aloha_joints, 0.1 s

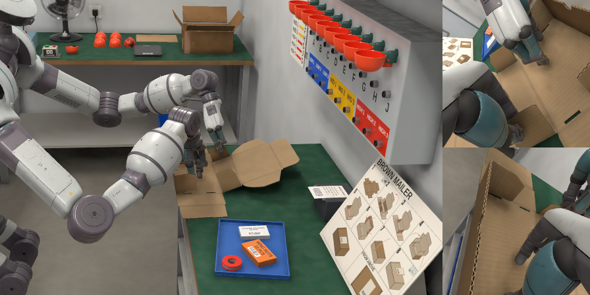R joints 76 27 -43 103 52 -85 -19, 740 -39 29, 11 -19 -98, 41 90 -14, 30, tips 21 22 154, 22 92 155, 9 55 92. L joints 78 26 -31 88 68 -83 -62, 842 108 71, 33 0 -95, -1 100 0, 0, tips 20 -51 152, 25 -68 155, 9 -54 80. Torso joints 384. Base. Camera 542 -1820 952, 14 90 -41, 99 -14 4
[1.365, 0.446, -0.535, 1.527, 1.183, -1.444, -1.081, 0.00, 0.020, -0.051, 0.152, 0.025, -0.068, 0.155, 0.009, -0.054, 0.080, 1.320, 0.465, -0.747, 1.801, 0.906, -1.487, -0.340, 0.25, 0.021, 0.022, 0.154, 0.022, 0.092, 0.155, 0.009, 0.055, 0.092, 0.384, 0.000, 0.000, 0.000]

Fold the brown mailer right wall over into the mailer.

[1.314, 0.477, -0.526, 1.633, 1.185, -1.430, -1.082, 0.00, 0.026, -0.078, 0.141, 0.030, -0.041, 0.142, 0.009, -0.055, 0.079, 1.322, 0.461, -0.761, 1.785, 0.896, -1.494, -0.342, 0.30, 0.021, 0.022, 0.154, 0.021, 0.103, 0.156, 0.009, 0.055, 0.092, 0.383, 0.000, 0.000, 0.000]
